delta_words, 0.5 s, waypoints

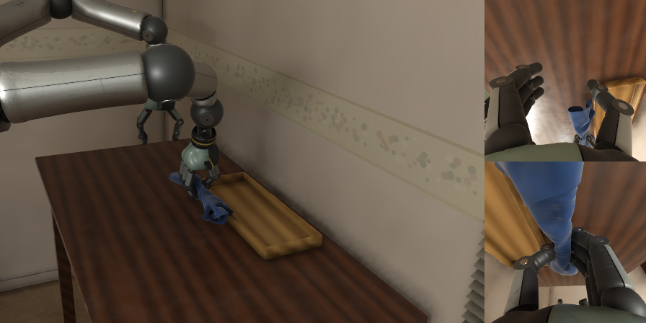R -96 563 1221, -12 96 26, -90 1 -44, 1, tips 0 -15 145, 23 2 145, 0 4 147, -23 0 146. L -226 510 1473, -1 100 0, 99 1 17, 71, tips 0 46 145, 23 -44 147, 0 -43 147, -23 -44 147. Base. Camera 649, 1 37 93, 100 -4 0

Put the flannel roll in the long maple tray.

R right 111 down 32 away 31 tipaway 2 cw 2 tipright 6 close 1t500513495i500497499m500492496r500495498 L right 0 open 1t500500500i500500500m500500500r500500500 B500500500
